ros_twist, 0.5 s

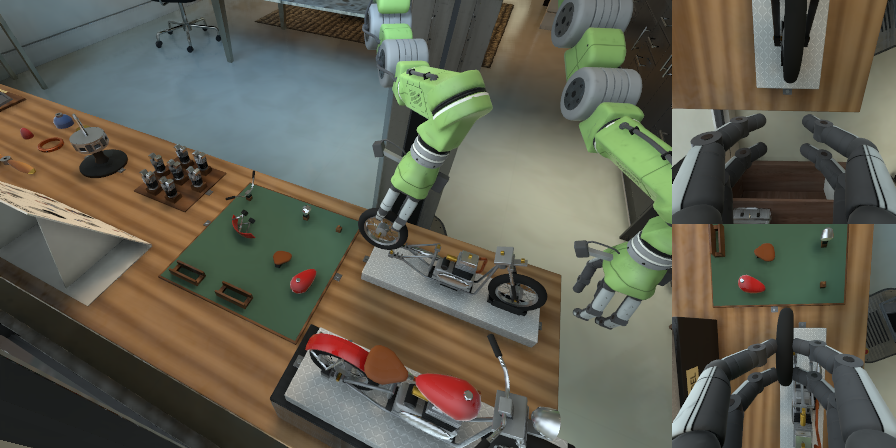R 530 -213 199, 1 -27 -96, -91 40 -12, 11, tips 19 -12 144, 18 15 145, -18 14 145, -18 -13 145. L 680 154 132, 0 0 -100, -91 42 0, 39, tips 19 27 147, 18 -28 146, -18 -27 147, -18 27 146. Base. Camera 989 -327 689, -66 1 -75, -1 100 2

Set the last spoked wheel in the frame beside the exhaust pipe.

right_twist: {linear: {x: -0.011, y: 0.094, z: -0.050}, angular: {x: 0.00, y: -0.01, z: 0.00}}
right_gripper: {position: 0.001}
right_thumb: {thumb_x: 0.000, thumb_y: 0.000, thumb_z: 0.000}
right_index: {index_x: 0.000, index_y: 0.000, index_z: 0.000}
right_middle: {middle_x: 0.000, middle_y: 0.000, middle_z: 0.000}
right_ring: {ring_x: 0.000, ring_y: 0.000, ring_z: 0.000}
left_twist: {linear: {x: 0.000, y: 0.000, z: 0.000}, angular: {x: 0.00, y: 0.00, z: 0.00}}
left_gripper: {position: 0.039}
left_thumb: {thumb_x: 0.000, thumb_y: 0.000, thumb_z: 0.000}
left_index: {index_x: 0.000, index_y: 0.000, index_z: 0.000}
left_middle: {middle_x: 0.000, middle_y: 0.000, middle_z: 0.000}
left_ring: {ring_x: 0.000, ring_y: 0.000, ring_z: 0.000}
cmd_vel: {linear: {x: 0.000, y: 0.000}, angular: {z: 0.000}}
